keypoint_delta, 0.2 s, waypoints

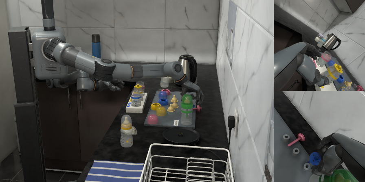R 278 628 1679, 1 100 1, 98 -1 19, 57, tips 16 10 123, 27 83 124, 6 84 124, -13 40 67. L -105 618 1931, 95 26 -17, -17 0 -98, 68, tips 16 -4 124, 27 -88 125, 6 -89 125, -13 -40 67. Base. Camera 727, 0 32 95, 100 1 0

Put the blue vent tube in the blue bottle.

R500511500496499499505499501t500500500i500500500m500500500r500500500 L500500500499500495500500504t500500500i500500500m500500500r500500499 B500500500
